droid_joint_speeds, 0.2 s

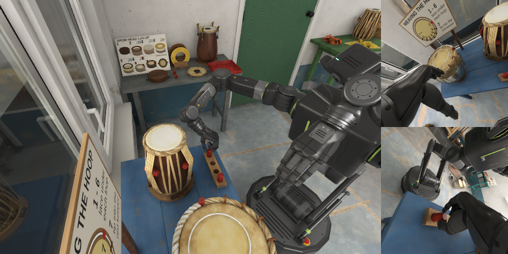R joints 104 70 -97 96 -51 91 54, 423 -321 62, 16 22 -96, -81 58 0, 13, tips 15 27 125, 15 67 125, 6 44 74, -10 40 66, -22 39 60. L joints 140 28 -78 107 94 -102 79, 439 57 369, 0 0 -100, -100 0 0, 96, tips 15 12 123, 21 -106 124, 4 -106 125, -13 -107 122, -28 -104 102. Torso joints 143. Base. Camera 842 185 802, -39 -63 -67, -84 54 -2

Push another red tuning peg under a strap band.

[0.00, 0.00, 0.00, 0.00, 0.00, 0.00, 0.00, 0.93, 0.000, 0.019, 0.000, 0.001, -0.020, 0.000, 0.000, 0.000, 0.000, 0.000, 0.000, 0.000, 0.000, 0.000, 0.000, 0.00, 0.00, 0.00, 0.00, 0.00, 0.00, 0.00, 0.00, 0.000, 0.000, 0.000, 0.000, 0.000, 0.000, 0.000, 0.000, 0.000, 0.000, 0.000, 0.000, 0.000, 0.000, 0.000, 0.000, 0.000, 0.000, 0.00]
